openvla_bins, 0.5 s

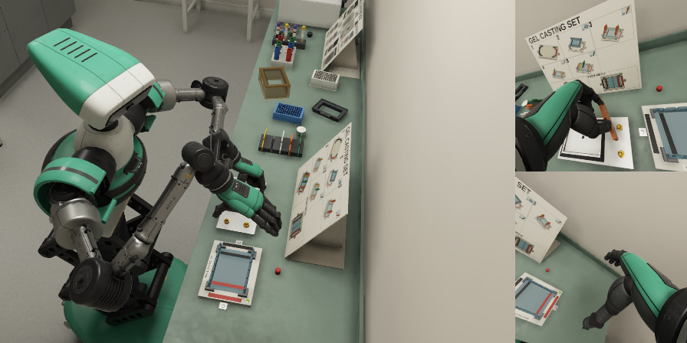R -27 114 1068, -6 71 70, 98 16 -8, 96, tips 15 -24 116, 21 118 117, 4 119 118, -13 119 114, -28 115 94. L -19 77 1464, -1 87 49, -98 10 -18, 21, tips 15 -21 124, 15 -71 125, 6 -43 68, -10 -41 61, -21 -40 55. Base. Camera 2031, 6 -71 -70

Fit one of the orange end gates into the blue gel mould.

128 128 128 128 128 128 255 128 128 128 128 128 128 128 128 128 128 128 128 128 128 128 96 185 74 124 175 174 16 128 128 128 128 128 128 128 128 128 128 128 128 128 128 128 128 128 128
